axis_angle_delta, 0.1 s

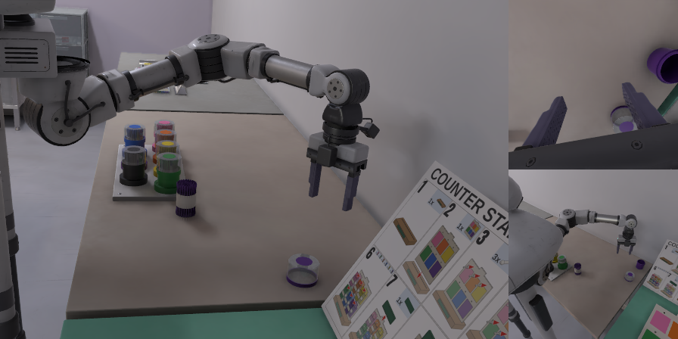R 736 -260 117, -1 0 -100, 43 -90 0, 72. Base. Camera 193 -1109 544, 37 86 -36, 93 -37 8

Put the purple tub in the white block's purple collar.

position: 2.2 -5.3 -0.9; rotation: -0.33 -0.74 0.59 0.3
